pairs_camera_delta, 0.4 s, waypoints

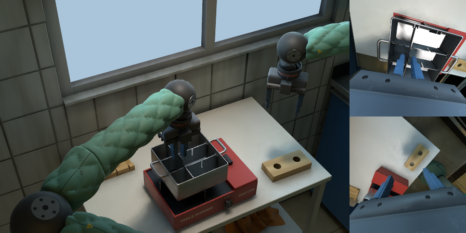R 331 -32 1465, 1 77 64, 96 18 -23, 80. L 13 107 1379, 1 77 64, 88 -31 36, 18. Camera 1985, -1 -77 -64

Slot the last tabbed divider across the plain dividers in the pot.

R: position x=+0 y=+0 z=+0 | L: position x=-67 y=-34 z=+4 rotation rx=+0.0 ry=+0.3 rz=+0.1 grip=+4
